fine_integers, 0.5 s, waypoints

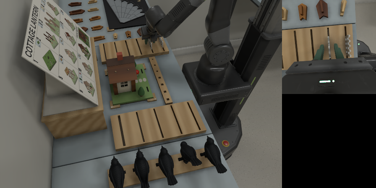R 344 -202 47, 1 -44 -90, -100 -2 1, 33. Base. Camera 569 724 763, -11 -62 -77, -98 20 -2
34418,-20239,4664,19924,-19460,4550,3255,0,0,0

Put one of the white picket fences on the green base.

34437,-20258,4644,19922,-19460,4549,0,12,-15,2
